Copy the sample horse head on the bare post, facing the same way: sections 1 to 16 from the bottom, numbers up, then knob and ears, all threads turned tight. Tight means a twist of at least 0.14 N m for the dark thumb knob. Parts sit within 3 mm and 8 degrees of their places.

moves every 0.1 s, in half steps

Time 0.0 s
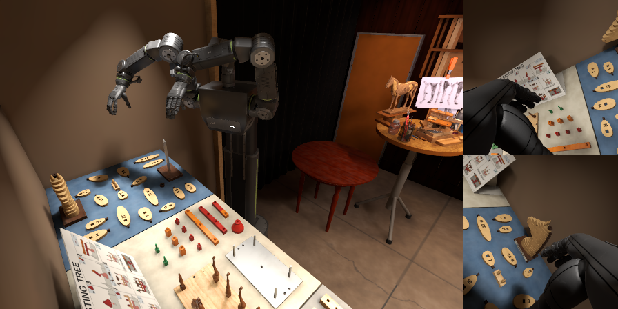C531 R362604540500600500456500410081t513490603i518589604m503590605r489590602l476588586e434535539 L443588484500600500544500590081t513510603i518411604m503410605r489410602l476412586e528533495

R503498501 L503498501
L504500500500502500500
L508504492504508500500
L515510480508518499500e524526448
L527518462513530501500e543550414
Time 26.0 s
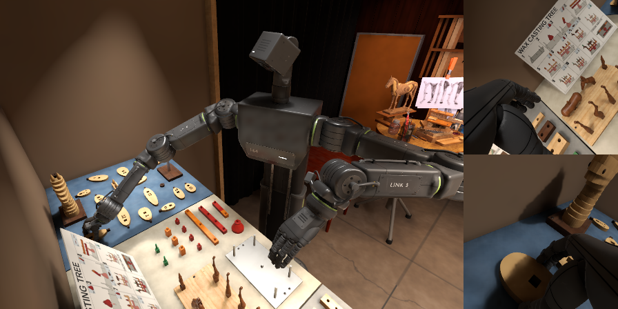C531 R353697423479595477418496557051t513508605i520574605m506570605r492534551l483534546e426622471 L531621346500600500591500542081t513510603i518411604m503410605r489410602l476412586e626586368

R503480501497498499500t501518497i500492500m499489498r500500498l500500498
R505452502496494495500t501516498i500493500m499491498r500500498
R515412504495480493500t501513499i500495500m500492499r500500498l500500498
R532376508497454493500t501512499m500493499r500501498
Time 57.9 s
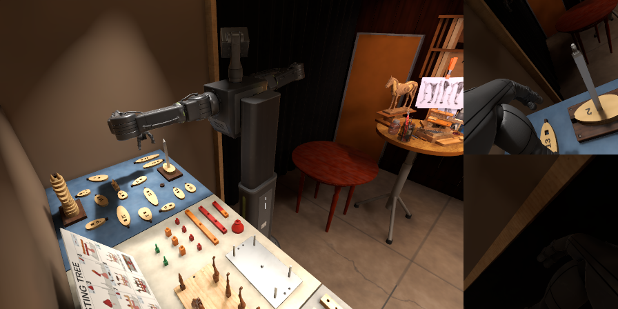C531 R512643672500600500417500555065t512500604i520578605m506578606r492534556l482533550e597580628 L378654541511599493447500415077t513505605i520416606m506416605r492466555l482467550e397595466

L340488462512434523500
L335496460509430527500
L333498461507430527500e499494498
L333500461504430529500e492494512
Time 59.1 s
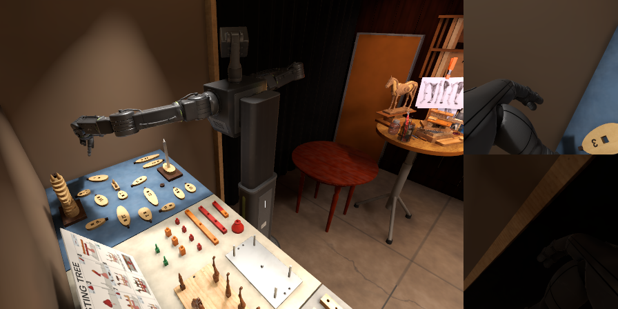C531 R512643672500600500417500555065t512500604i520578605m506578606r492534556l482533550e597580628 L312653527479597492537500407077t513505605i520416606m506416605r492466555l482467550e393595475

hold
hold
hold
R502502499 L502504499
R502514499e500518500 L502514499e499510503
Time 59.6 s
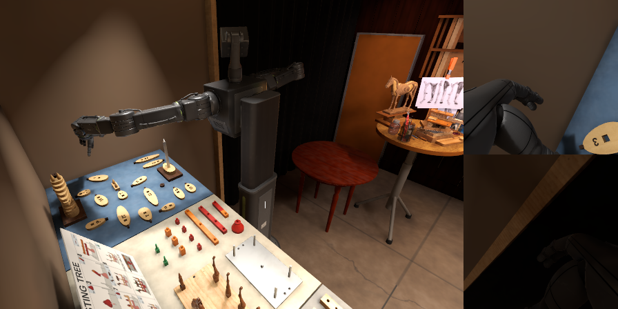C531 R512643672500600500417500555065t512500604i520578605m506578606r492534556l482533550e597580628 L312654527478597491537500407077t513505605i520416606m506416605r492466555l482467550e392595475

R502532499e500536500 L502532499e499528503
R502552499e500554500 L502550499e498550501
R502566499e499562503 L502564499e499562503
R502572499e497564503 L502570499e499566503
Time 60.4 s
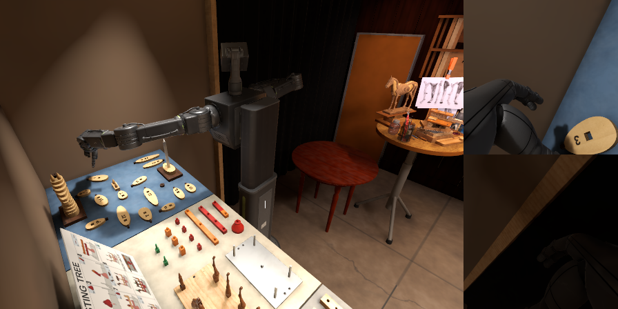C531 R512661672500600500417500555065t512500604i520578605m506578606r492534556l482533550e596597628 L312672527478597491537500407077t513505605i520416606m506416605r492466555l482467550e392612475

R502538499e501552497 L502536499e502550499
Le500530500
hold
hold
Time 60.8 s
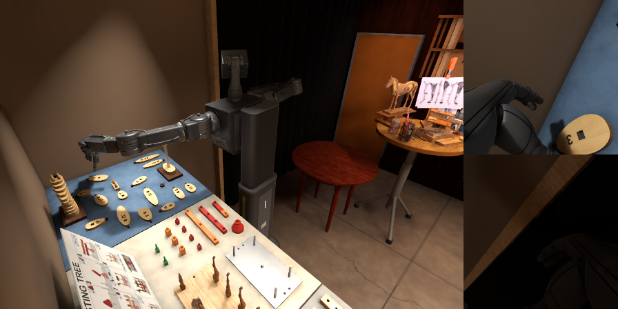C531 R512665672500600500417500555065t512500604i520578605m506578606r492534556l482533550e597603628 L312676527478597491537500407077t513505605i520416606m506416605r492466555l482467550e392618475

hold
hold
L504536498
L506570498499498503500
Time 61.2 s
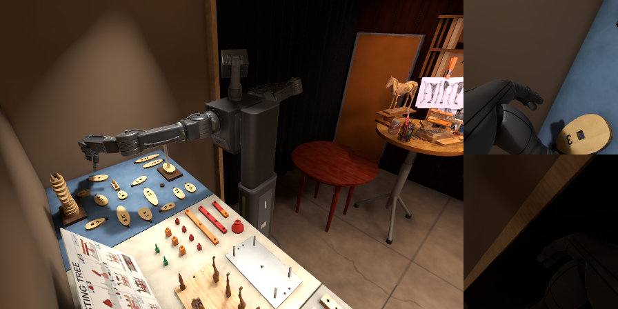C531 R512666672500600500417500555065t512500604i520578605m506578606r492534556l482533550e597603628 L312677527478597491537500407077t513505605i520416606m506416605r492466555l482467550e392618475

L506594498
L504594498
L504568498
hold
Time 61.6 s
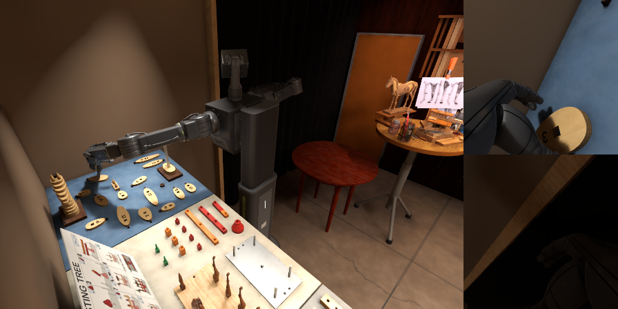C531 R512666672500600500417500555065t512500604i520578605m506578606r492534556l482533550e597603628 L313692527477597491538500407077t513505605i520416606m506416605r492466555l482467550e392624478

hold
hold
hold
hold
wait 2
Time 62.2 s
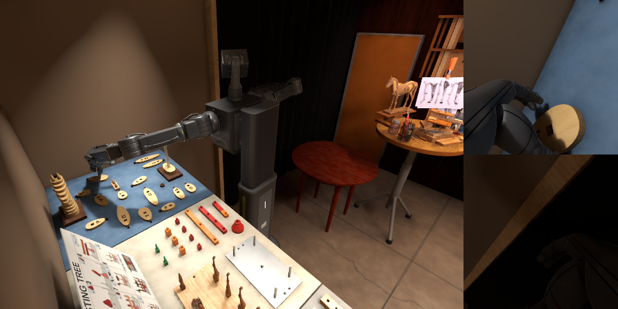C531 R512666672500600500417500555065t512500604i520578605m506578606r492534556l482533550e597603628 L313694527477597491538500407077t513505605i520416606m506416605r492466555l482467550e392624479

L501498502
hold
hold
L503498501
hold
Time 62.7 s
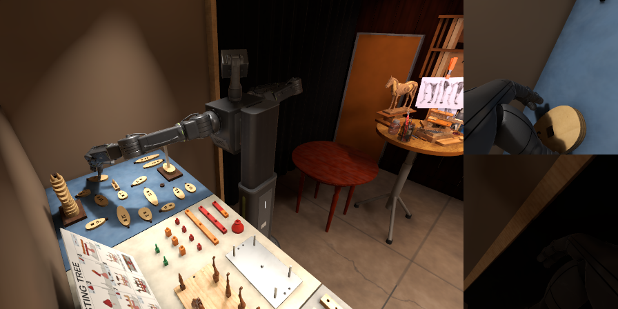C531 R512666672500600500417500555065t512500604i520578605m506578606r492534556l482533550e597603628 L313694527477597491538500407077t513505605i520416606m506416605r492466555l482467550e392624479

hold
hold
L503514497504500500500t500495500i500505500m500505500
L503528497507500501500t500490500i500511500m500511500
L503530497t500489500i500511500m500512500
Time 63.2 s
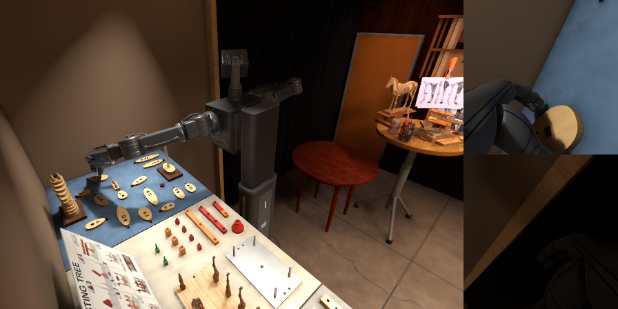C531 R512666672500600500417500555065t512500604i520578605m506578606r492534556l482533550e597603628 L313695527477597492538502407067t513500605i520421606m506421605r492466555l482467550e392625479

Lt500491500i500510500m500512500
Lt500490500i500510500m500512500
Lt500502500i500511500m500499500
Lt500497500i500499500m500502499
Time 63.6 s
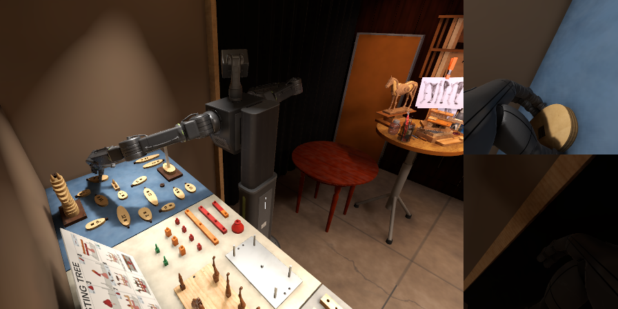C531 R512666672500600500417500555065t512500604i520578605m506578606r492534556l482533550e597603628 L313697527476597494538503407053t513497605i520432606m506429606r492466555l482467550e392627479

Lt500488499i500500499m499506498r500500498l500500498
L501502497500500500500t501478498i499504499m499510498
Lt501477498i499506499m500510498r500500497l501500498
L500502500t502477497i499509499m500513497l501500498
Lr500500498
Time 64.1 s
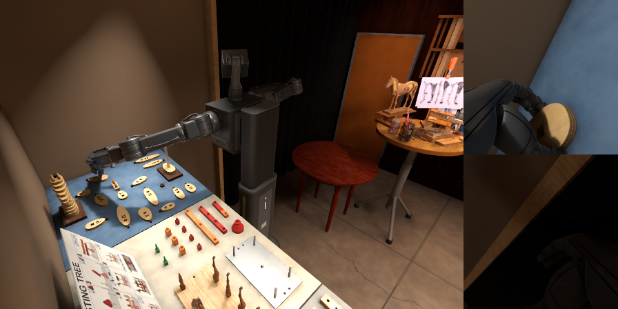C531 R512666672500600500417500555065t512500604i520578605m506578606r492534556l482533550e596603628 L313697527476597493538503408050t513493605i519432605m505430605r492466552l483467547e392627479

Lt501477497i500509499r500500498l500500498
Lm500513498r500500498l500500498
L500484500500500500500t501481498i500507500m500511499r500500498
L500450500496500500500t501483499i499505500m500510499r500500498l500499498
L504414500495500498500t500485499r500500498
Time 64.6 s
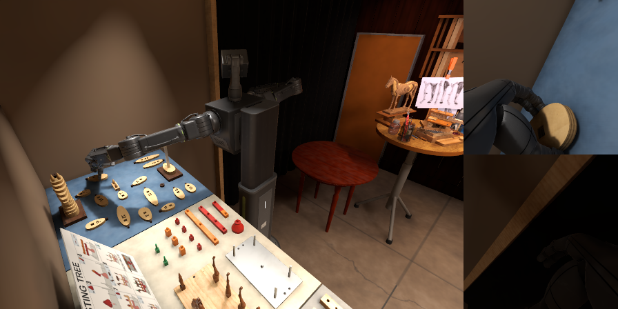C531 R511666672500600500417500555065t512500604i520578605m506578606r492534556l482533550e596603628 L313694527477597492538502407050t513493605i520432605m505430606r492466550l482466545e392626479

R504498498 L514390498t500487499i499505499m500509498r500499498l500499498
L542400497497502499500i500504499
L581432496500504500500t500488499m500508498l500499499
L621466493500508500500t500488499i500503500r500499499
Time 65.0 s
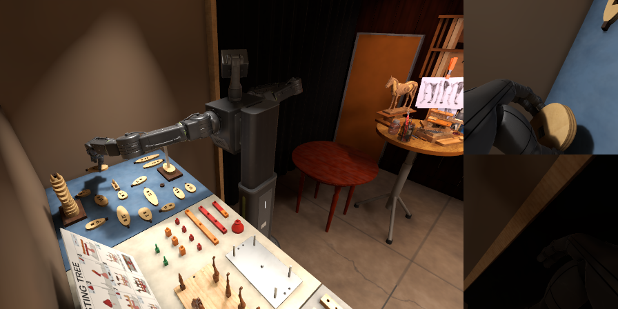C531 R512666672500600500417500555065t512500604i520578605m506578606r492534556l482533550e597603628 L320679527477597491537500407050t513494605i520432605m505430605r492466548l482465543e395618470

L654488493500510500500t500489499m500507499
L664498492499510498500
L657504495501510497500r499499499e566490421
L625528496t499489500e548498449
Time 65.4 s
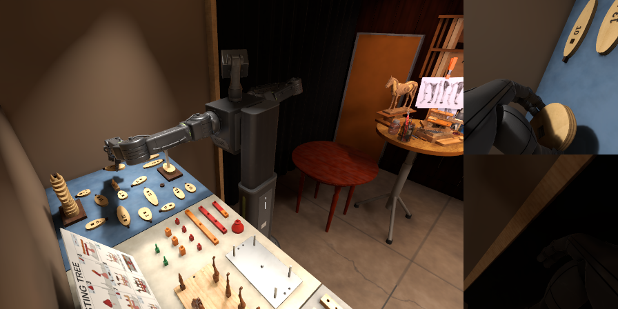C531 R512666672500600500417500555065t512500604i520578605m506578606r492534556l482533550e597603628 L345679526476597492532500405051t513494604i520432605m506430605r491464547l482465543e406615454

L582568497
L543596499
L520604500
L508584499499502498500t500495500i500501500m500504500
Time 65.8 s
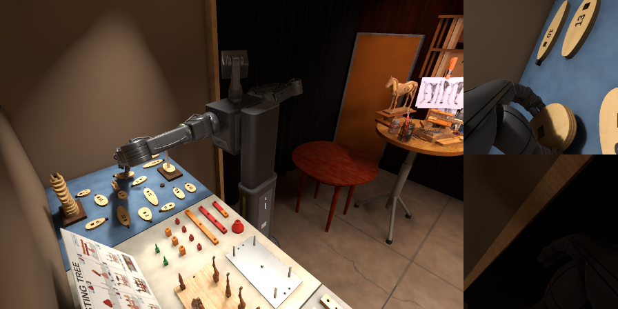C531 R512666672500600500417500555065t512500604i520578605m506578606r492534556l482533550e597604628 L352693526477597493531500405051t512494605i520432605m506430606r491464547l482465543e407617453

L506550499t501500500i500499500m500501500
Lt500501500m500499500
Lt500502500i500498500m500498500
Lt500502500i500497500m500497500
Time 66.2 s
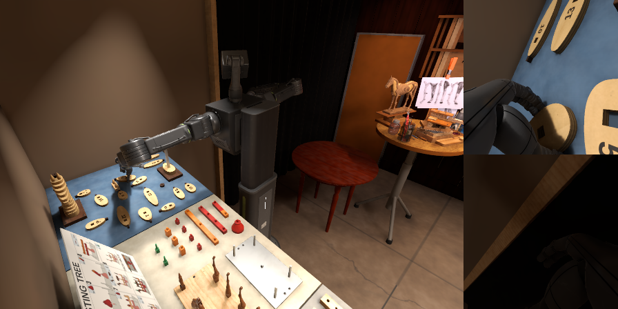C531 R512666672500600500417500555065t512500604i520578605m506578606r492534556l482533550e597603628 L353697526477597493530500405055t513496605i519431605m506428606r491464547l482465543e405618455

Lt500503500i501497500m500497500
Lt500504500i501491500m500495500r500501503l500501502
Lt500502500i501489500l501502503
Li501489500r500501506l501502505
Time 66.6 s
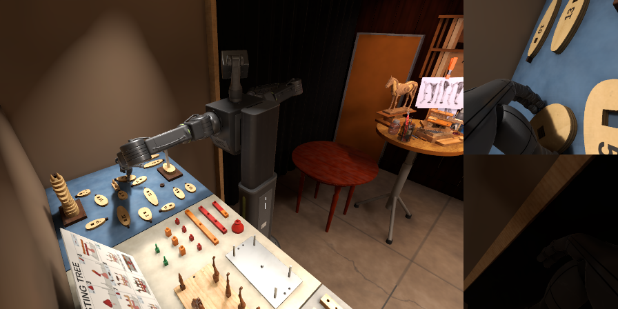C531 R512666672500600500417500555065t512500604i520578605m506578606r492534556l482533550e597604628 L353697526477597493530500405064t513500605i520423605m506423606r491465549l482466545e405618455

Lt500499500i501492500r500500504l500500503
Lr500500502l500500503
Li501498500r500500502
Li500501500
Ll500500501
Li500503500r500500501
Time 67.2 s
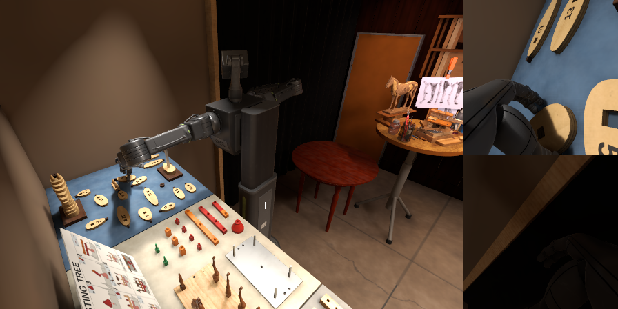C531 R512666672500600500417500555065t512500604i520578605m506578606r492534556l482533550e597604628 L353698526477597493530500405066t513499605i520418605m506423606r491466554l482467549e405618455

Li500504500
L501496497t500502500i500502500m500498500l501500501
L498480496501500497500r500501501
L498462494501504493500i500502500
L493462494505510481500i500501500
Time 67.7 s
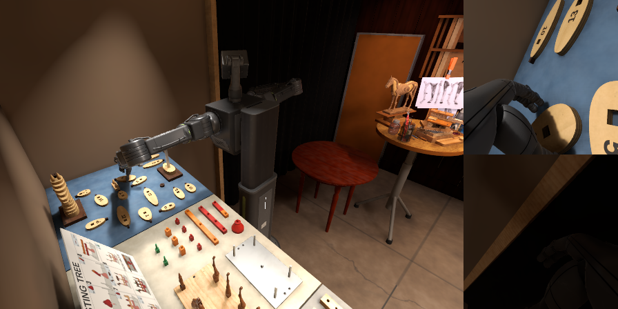C531 R512666672500600500417500555065t512500604i520578605m506578606r492534556l482533550e597603628 L352694526479598493530500404067t513501605i520421605m506421606r491466555l482467550e406617454

L487474495508516468500
L481490495511524450500
L475496498513530440500
L477500501513530440500
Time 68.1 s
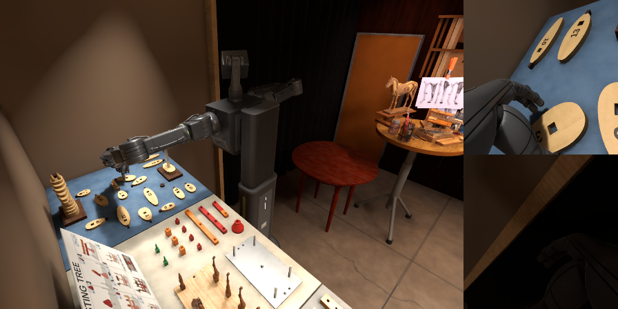C531 R512666672500600500417500555065t512500604i520578605m506578606r492534556l482533550e597604628 L350693525506600498517497401067t513501605i520421605m506421606r491466555l482467550e402618458

L482502503513524449500
L491504504508516468500
hold
hold
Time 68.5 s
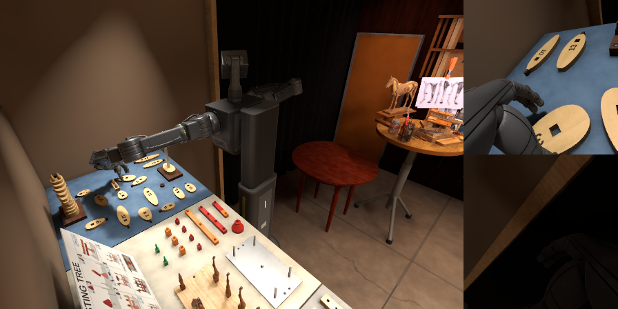C531 R512666672500600500417500555065t512500604i520578605m506578606r492534556l482533550e597603628 L348694526524597502507500400067t513501605i520421605m506421606r491466555l482467550e396622468

hold
L501498497
hold
L501508497502500499500t500495500i500507500m500505499
L501524497504500500500t500489500i500513500m500510499
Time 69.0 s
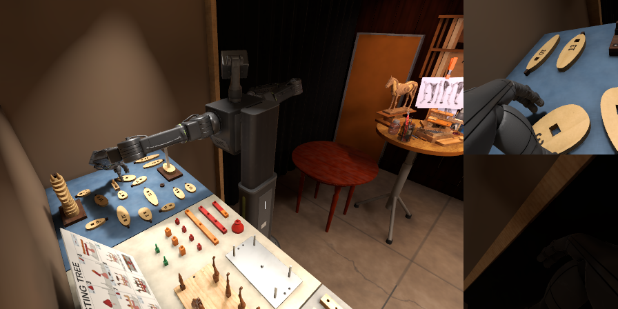C531 R512666672500600500417500555065t512500604i520578605m506578606r492534556l482533550e597603628 L348694525524597502507500400065t513500605i520422605m506422606r491466555l482467550e396622469

L503532497506500499500t500488500i500513500m500512500
Lt500489500i500512500m500512500
L502512499t500498500i500501500m500507500
Lt500492500i499505500m500501500r500500499l500500499
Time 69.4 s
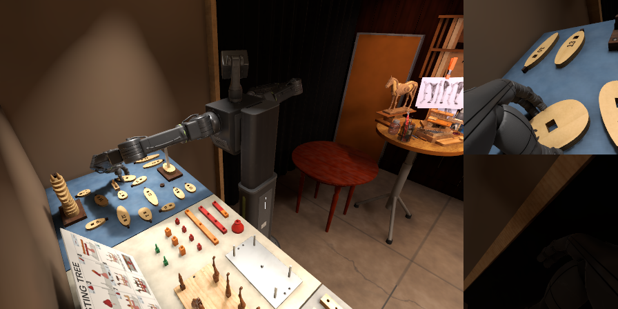C531 R512666672500600500417500555065t512500604i520578605m506578606r492534556l482533550e597603628 L348697525524597505507503400048t513493605i520432605m506433605r491466555l482467550e396624470

Lt500489499i499505499r500500498l500500498
Lt501486499i499507500m499501500r500500497
Lt501486498m499503499l500500498
Lt501485498i499509499m499504499r500500498l500500498
L502498499
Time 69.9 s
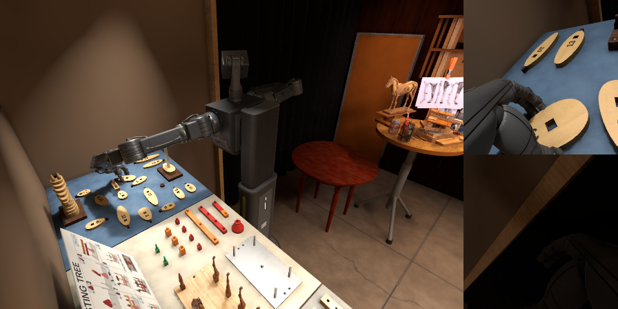C531 R512666672500600500417500555065t512500604i520578605m506578606r492534556l482533550e597604628 L348698525524597505507503400047t513492604i520432605m505432605r491467552l482467548e396624470

L502480499t501483498i499510498m500505499r500500498l501499498
L502452499498500501500t501484498i499509499r500500498
L502418499496500500500t501486499i500508500m500504500r500500498l501499498
L502394499494500501500t501488500m500503500r500499498l500500498
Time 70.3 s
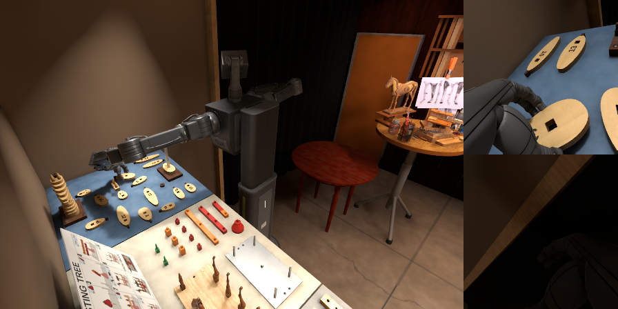C531 R512666672500600500417500555065t512500604i520578605m506578606r492534556l482533550e597603628 L348692525524597504507502400047t513492604i520431605m505432605r492466550l482466545e397622467

L502396499r500499498
L502414499t501489499i499508499l500500498
L502446499t501490499m500503499r500499499
Lr500499499l500499499
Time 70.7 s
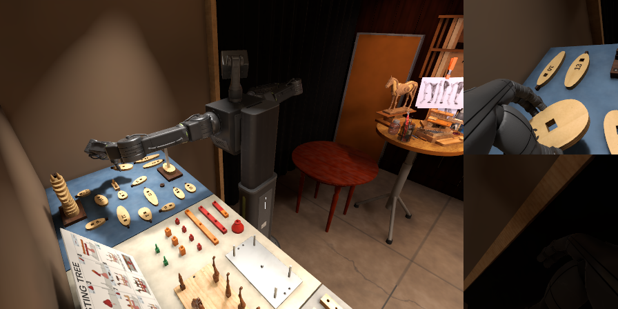C531 R512666672500600500417500555065t512500604i520578605m506578606r492534556l482533550e597603628 L349677525524597502507500400047t513492605i520432605m505432605r492465548l482466543e398618464

Li499507499
Lm500502500r500499499
hold
Lt501490500
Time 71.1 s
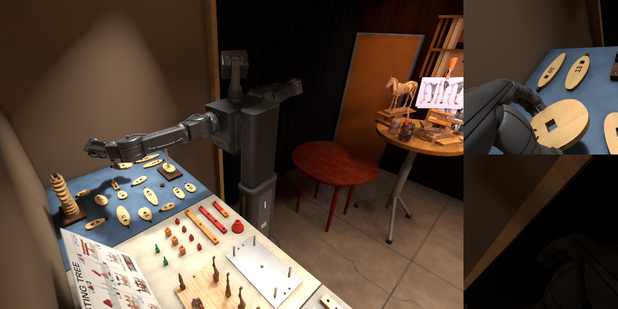C531 R512666672500600500417500555065t512500604i520578605m506578606r492534556l482533550e597603628 L349676525524597502507500400048t512492604i520432605m505432605r492464547l482465543e398618464

R502496499 L502496499
R502488499e500490500 L502488499e497486503
R502476499e500478500 L502476499e497474503
R502462499e500462500 L502462499e499458503
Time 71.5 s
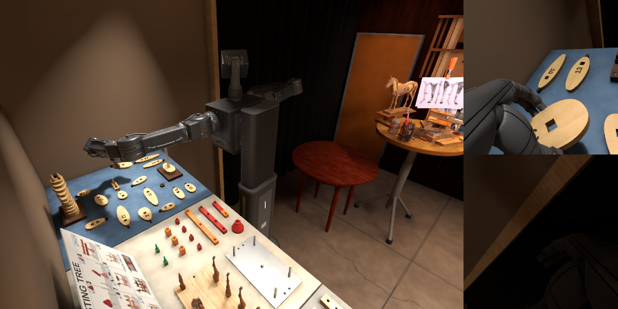C531 R512664672500600500417500555065t512500604i520578605m506578606r492534556l482533550e597602628 L349675525524597502507500400048t512492605i520432605m505432605r492464547l482465543e398616464

R502450499e500454500 L502448499e498452501
R502440499e502450499 L502438499e500450500
R502438499e502448499 L501436497e500448500
R501438497e500444500 L501438497e500444500
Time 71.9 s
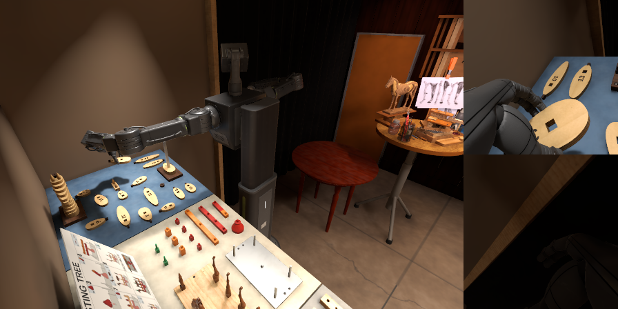C531 R512655672500600500417500555065t512500604i520578605m506578606r492534556l482533550e597594628 L349666525524597502507500400048t512492605i520432605m505432605r492464547l482465543e398609464

R501442497e500444500 L501440497e499442503
R502446499e500446500 L502444499e499444503
R502450499e500450500 L502448499e499448503
R504450498e500452500 L502450499e499452503
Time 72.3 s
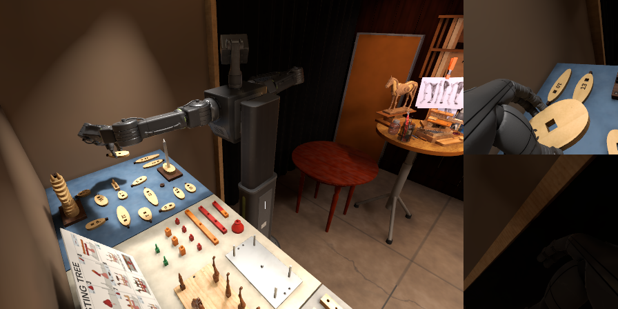C531 R512646672500600500417500555065t512500604i520578605m506578606r492534556l482533550e597585628 L348657525524597502507500400048t512492605i520432605m505432605r492464547l482465543e398599464

R502450499e500450500 L502450499e499452503
R502450499e500452500 L502450499e499452503
R502452499e498454501 L502450499e501452502
R502454499e500458500 L502454499e501456502
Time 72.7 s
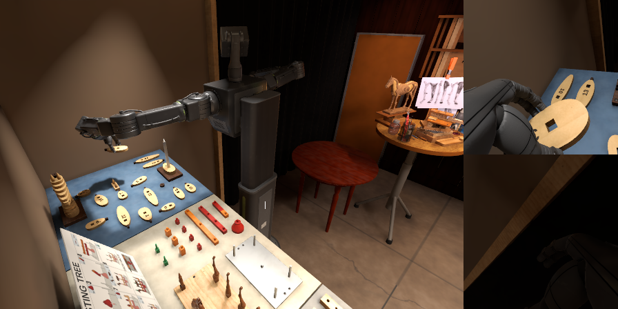C531 R512638672500600500417500555065t512500604i520578605m506578606r492534556l482533550e597578628 L348649525524597502507500400048t512492605i520432605m505432605r492464547l482465543e398592464

R502458499e501458502 L502458499e498460501
R502456499e501456502 L502456499e499456503
R502450499e499450503 L502448499e499450503
R502442499e500444500 L502442499e500444500
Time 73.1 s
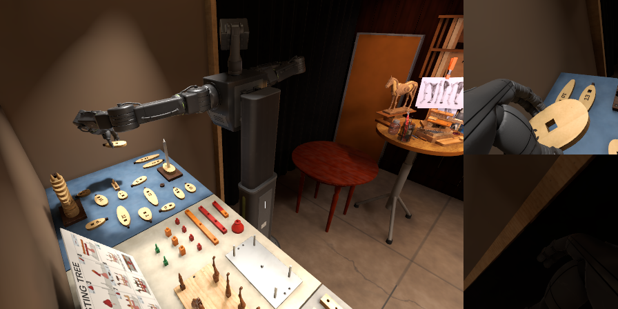C531 R512631672500600500417500555065t512500604i520578605m506578606r492534556l482533550e597570628 L348642525524597502507500400048t512492605i520432605m505432605r492464547l482465543e398584464

R503446497e500446500 L504444498e500446500
R503448497e500448500 L504446498e500448500
R504450498e500450500 L502448499e498448501
R502452499e499452503 L501452497e499450503
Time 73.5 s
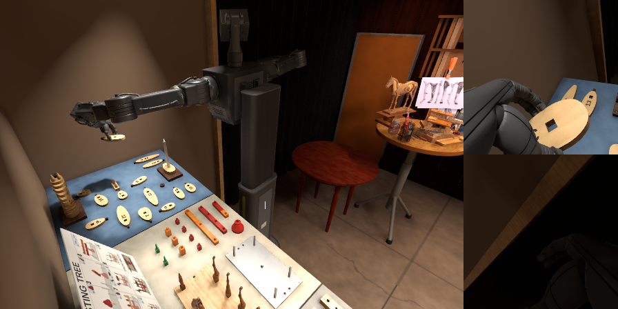C531 R512622672500600500417500555065t512500604i520578605m506578606r492534556l482533550e597561628 L349633525524597502507500400048t512492605i520432605m505432605r492464547l482465543e399576464

R502462499e497454503 L502462499e497452503
R502476499e497468503 L502476499
L502488499
hold
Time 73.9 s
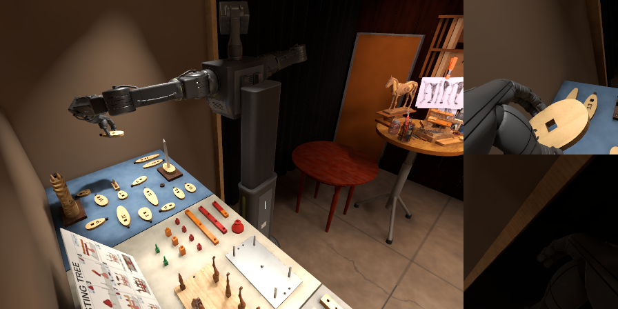C531 R512618672500600500417500555065t512500604i520578605m506578606r492534556l482533550e597555628 L348628525524597502507500400048t512492605i520432605m505432605r492464547l482465543e398569464

hold
L509496501500502500500
L537496510500516500500
L573496523500532500500
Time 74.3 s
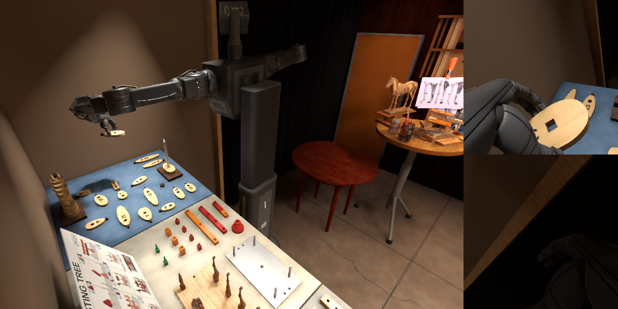C531 R512618672500600500417500555065t512500604i520578605m506578606r492534556l482533550e597555628 L351628526524597501503500400048t512492605i520432605m505432605r492464547l482465543e399569464

L618498536500552500500
L651498548500566500500
L673498554500574500500
L683498556502578499500
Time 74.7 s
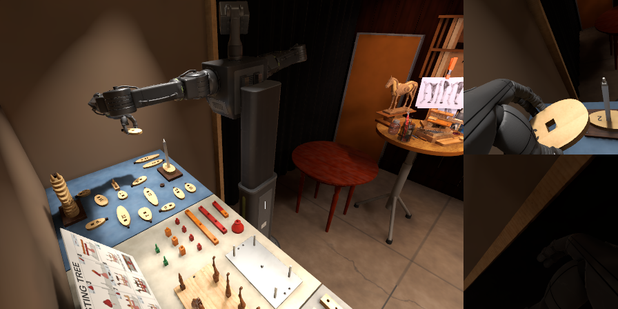C531 R512618672500600500417500555065t512500604i520578605m506578606r492534556l482533550e597555628 L374628534522597492468499405048t512492605i520432605m505432605r492464547l482465543e400569461

L685498555501580497500
L681500555501578497500
L660506548499570498500
L630518540499556498500
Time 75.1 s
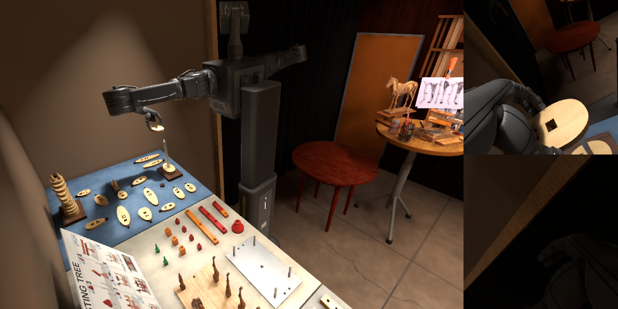C531 R512618672500600500417500555065t512500604i520578605m506578606r492534556l482533550e597555628 L401629543517597483433499426048t512492605i520432605m505432605r492464547l482465543e398570465

L591542524501538497500
L556560513501524497500e482516538
L528552505e488510527
hold
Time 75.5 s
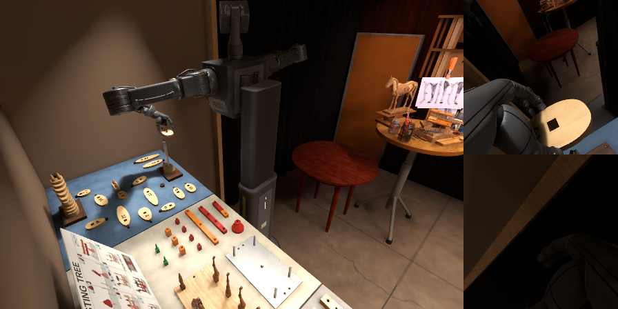C531 R512618672500600500417500555065t512500604i520578605m506578606r492534556l482533550e597555628 L411637546515597481423500436047t513492605i520432605m505432605r492464547l482465543e394573472

hold
R501498497
hold
hold
L481506482501496497500t501483498i500510499m500505499r500500501l500500501
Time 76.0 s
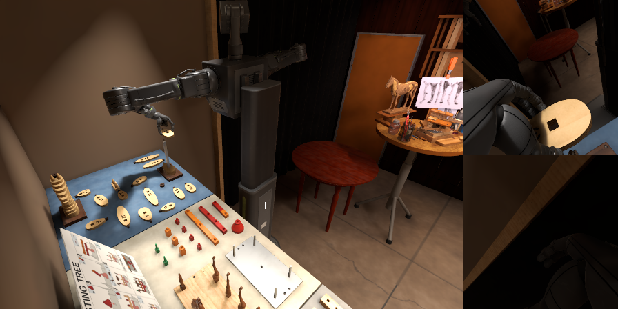C531 R512618672500600500417500555065t512500604i520578605m506578606r492534556l482533550e597555628 L411638546515597481423500436047t513492605i520432605m505432605r492464547l482465543e394573472

L466514467500492496500t502473495i499515498m500510498
L465524465500492496500t503470493i499517497m500512497
L479530476501494497500t503470493i498518497m499513497r500500499
L493534490l500500499
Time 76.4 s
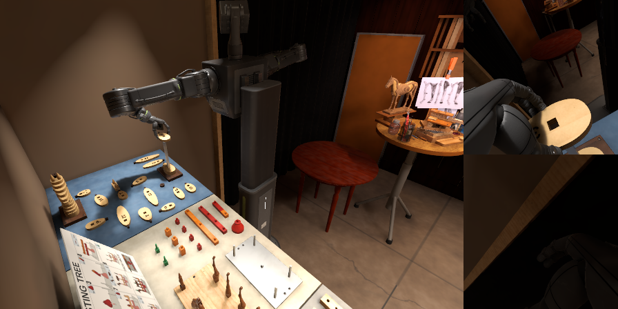C531 R512617672500600500417500555065t512500604i520578605m506578606r492534556l482533550e597555628 L406642541518597483426502433045t512490605i520432605m505433605r492464548l481465544e395573469

L498536496
L502534499
L502532499
hold
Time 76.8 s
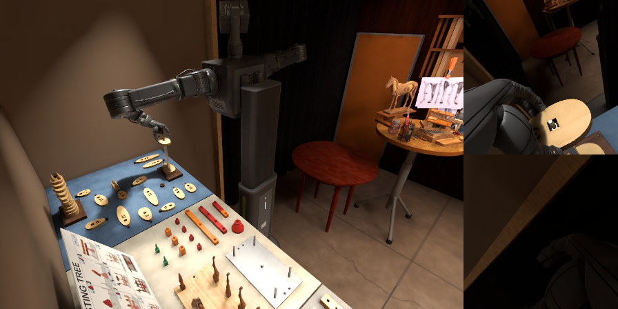C531 R512618672500600500417500555065t512500604i520578605m506578606r492534556l482533550e597555628 L406647541518597483426502433045t513491605i520433605m505434605r492464547l481465543e395575471

L501512497
hold
hold
hold
hold
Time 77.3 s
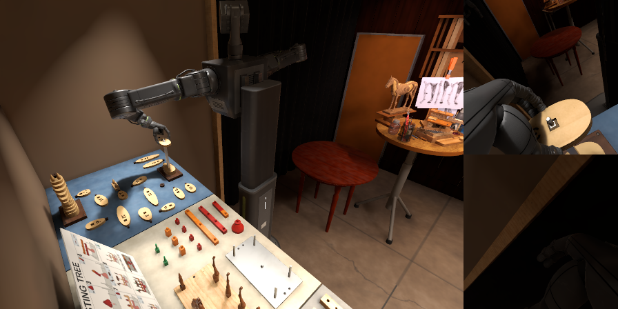C531 R512618672500600500417500555065t512500604i520578605m506578606r492534556l482533550e597555628 L406648541518597483426502433045t513491605i520433605m505434605r492464547l481465543e395575471

hold
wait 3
L501534497
L501570497
L501604497
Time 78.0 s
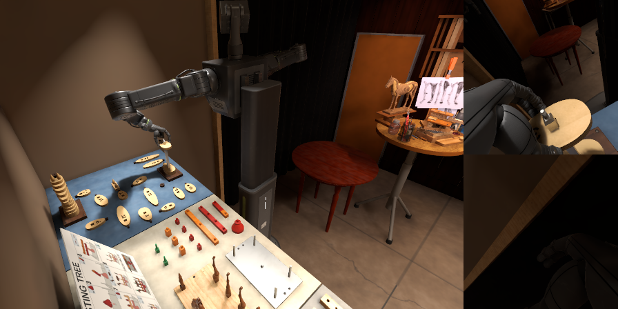C531 R512618672500600500417500555065t512500604i520578605m506578606r492534556l482533550e597555628 L406655541518597483426502433045t513491605i519433605m505434605r492464547l481465543e394577472

L501622497e488548549
L502630499e489550555
L502632499
L504622498t502469493
